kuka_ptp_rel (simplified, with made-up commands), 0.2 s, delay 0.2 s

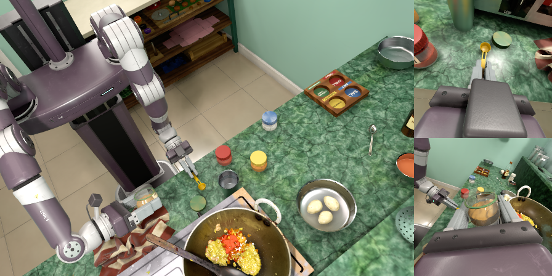R joints 2 60 44 30 -107 -85 -162, 536 4 287, -11 96 -27, 88 22 42, 64. L joints -4 76 73 54 3 -83 1, 384 178 18, 86 -1 -51, -1 -100 0, 10. Torso joints 908. Base. Camera 1006 29 1050, -56 22 -80, 55 82 -16

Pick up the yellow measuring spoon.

R: PTP_REL {A1 0.01, A2 -0.10, A3 0.10, A4 0.06, A5 0.00, A6 0.01, A7 -0.08}
R: GRIP(55.0)
L: PTP_REL {A1 -0.01, A2 -7.17, A3 2.59, A4 5.49, A5 0.02, A6 0.01, A7 0.08}
L: GRIP(0.0)
